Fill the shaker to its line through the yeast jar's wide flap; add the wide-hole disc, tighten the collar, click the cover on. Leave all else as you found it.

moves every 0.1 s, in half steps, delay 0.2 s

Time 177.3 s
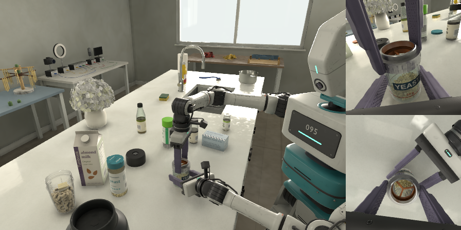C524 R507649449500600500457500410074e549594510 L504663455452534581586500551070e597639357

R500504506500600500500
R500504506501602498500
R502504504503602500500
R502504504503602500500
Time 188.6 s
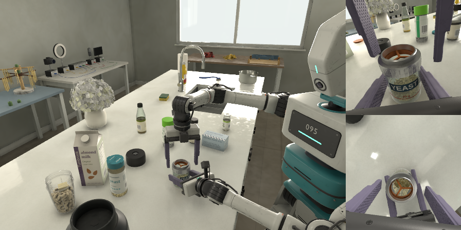C524 R508646450500600500599500516105e550591511 L504662455452534581586500551070e597639357

R505468510500496500500 L501490496
R502478523500490503500 L506478487
R497480540499482504500 L513462479
R494476556498474506500 L518446470
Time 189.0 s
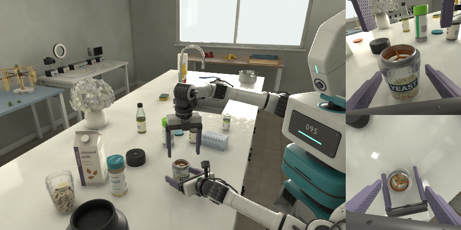C524 R510635451500600500599500517105e551586511 L504662455452534581586500551106e597639356

R494472569498470509500 L522436466
R494468574499468510500 L523432464
R494468577499466510500 L529434467500498500500
R494470577501464508500 L537436469502494501500
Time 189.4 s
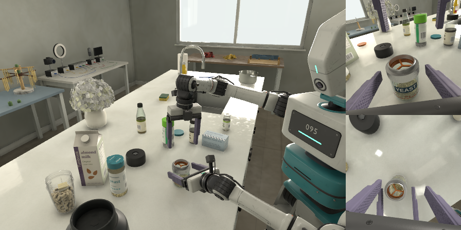C524 R509629463495600498594505534105e554585522 L507651449452534581586500551106e598633347

R496474578501464508497 L549440476502488501500
R494474577502466510500 L560448483501484498500
R494474577502466510500 L557460489501484498500
R496476575502466510497 L542472491500488500500
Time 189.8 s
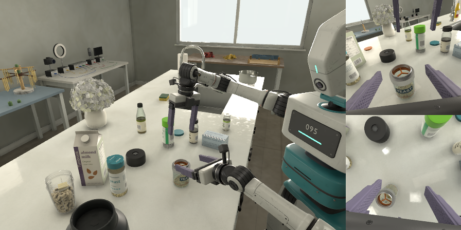C524 R508623480488599496580512558105e561585535 L516637442447534578583501556106e602625335

R496480575502466510500 L522486495500494500500
R497482577504464511500 L508494499501498498500
R497484577504464511500
R497486574505466510500
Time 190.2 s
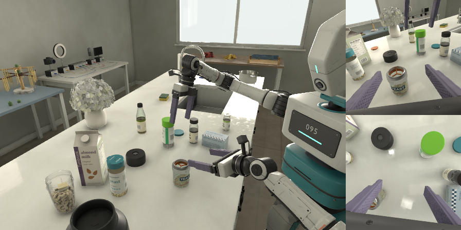C524 R507617497482598493561517577102e568587546 L525630439440534573577501564106e606625329

R497490574505466510500
R500494574506466511500
R501496575506466511497
R500498574506466511497
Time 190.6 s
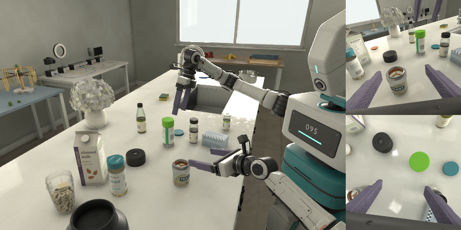C524 R506614514477597490537518591102e576589554 L525630439440534573577500564106e606625329

R501504572506466511500
R504512572508466509500
R505518571508466509500
R507526569508466509500
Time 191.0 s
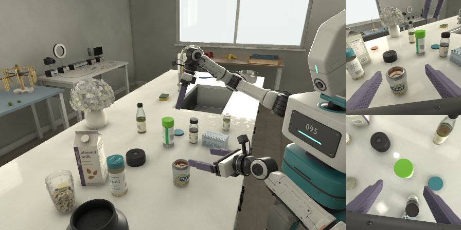C524 R507614530471595487510516598099e584592560 L525630440440534573577500564106e606625329

R509534569508464509500
R509544569509464508500
R512558566510466506500
R517572560510468506500
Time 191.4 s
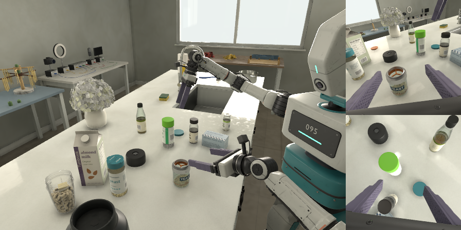C524 R508620546468594485483510598099e593596565 L525630440440534573577500564106e606625329

R519580551509472505500
R520584538506476502500e541516514
R516574524504482501500e529516509 Le499504502
R511556515503488500500
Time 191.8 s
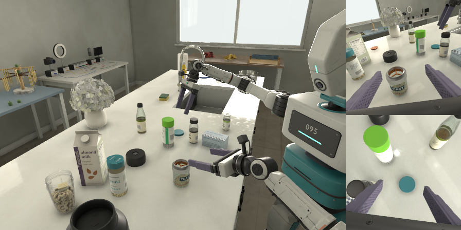C524 R512635559468593484459502591099e603599569 L526630440440534573577500564106e606625329

R508534509503494500500 L500500500
R505516504
hold
R500498500500500500500
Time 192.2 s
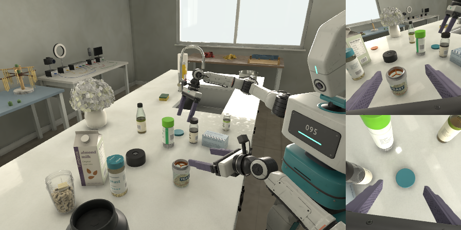C524 R515648563470594483450500587099e608601570 L525630440440534573577500564106e606625330

hold
hold
R491516498
R483534496
R474552491
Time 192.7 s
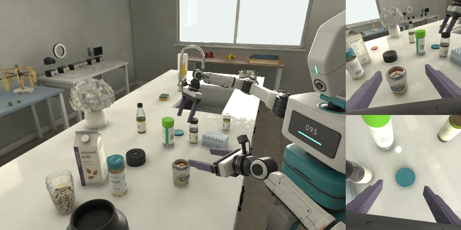C524 R515648563470594483450500586099e608601570 L525630440440534573577500564106e606626330

R469562490500502500500
R471558491500502500500
R478550492
R484540494
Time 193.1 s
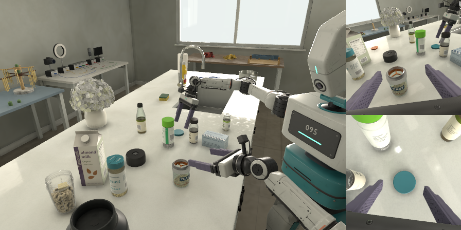C524 R509659562470594483450500587099e605601569 L525630440440534573577500564106e606626330

R490530497
R494516498
hold
hold
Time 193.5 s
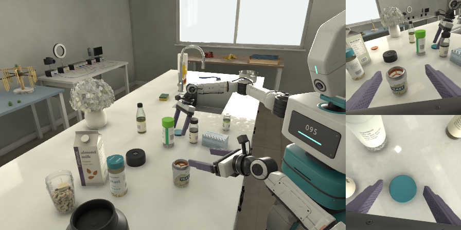C524 R506668560470594483450500587099e601601568 L525630440440534573577500564106e606625330

hold
R500500500500500500460
R500500500500500500460
R500500500500500500460
R500500500500500500472
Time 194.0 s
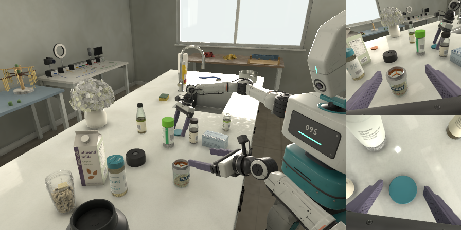C524 R505669560470594483451500587099e601601568 L525630440440534573577500564106e606625330

hold
hold
R500490500
R500472500
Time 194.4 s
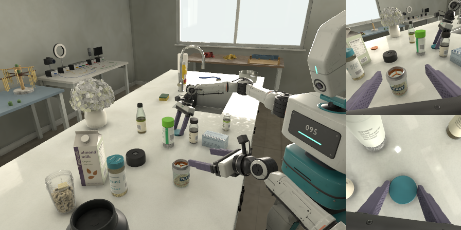C524 R505669560470594483451500587067e601601568 L525630440440534573577500564106e606625330

R502452501
R500432500
R500420500
R500416500
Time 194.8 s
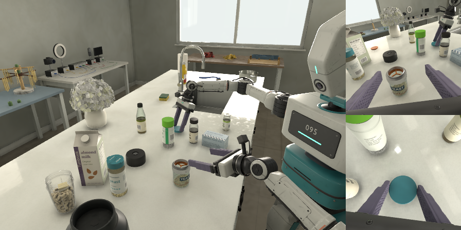C524 R505661560470594483451500587067e601601568 L525630440440534573577500564106e606625330

R500416500
R500416497
R500418497
R501418496
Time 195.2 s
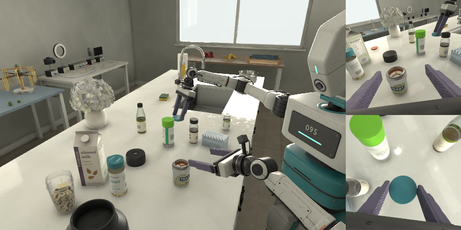C524 R505642560470594483451500587067e599599567 L525630440440534573577500564106e606626330

R507422482500498500500
R514432459500496500500e485484493
R522446437500494500500e495488496
R528464418500494500500e503494500
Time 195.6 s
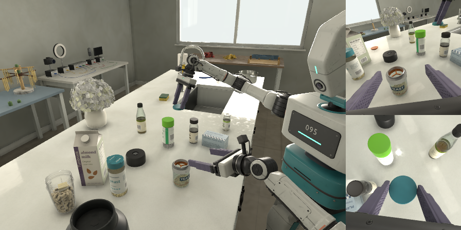C524 R507624557470594483450500586067e593597565 L525630440440534573577500564106e606626330

R531480408498492499500e504498501
R530488404498490499500
R527494402498490499500
R524500399498492499500
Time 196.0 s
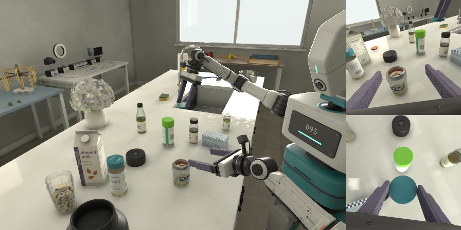C524 R513617539471594482445499584067e594595565 L525630440440534573577500564106e606625330

R521502399498492499500
R516506398498490499500
R512512400498490499500
R512518400497490500500
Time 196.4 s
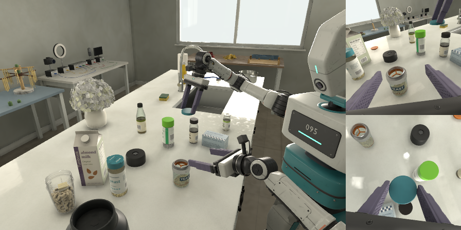C524 R518617517472594480440499580067e591594564 L525630440440534573577500564106e606625330

R509520400497492500500e470484480
R508522402500492500500
R505524402500492500500
R502530402497492500500
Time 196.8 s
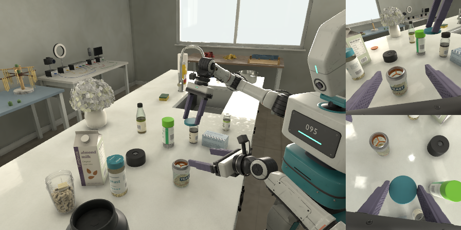C524 R520621494474594478435500576067e584592560 L525630440440534573577500564106e606625330

R500530408497492500500
R501530413500492500500
R500526426500492500500
R500520448
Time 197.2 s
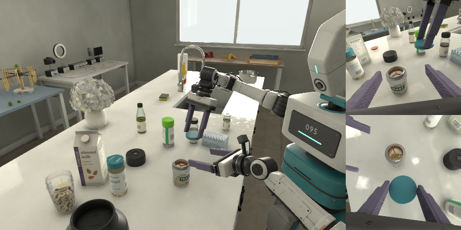C524 R521627473476594476431500572067e574590552 L525630440440534573577500564106e606625330

R499510470497498500500
R499504489
hold
hold
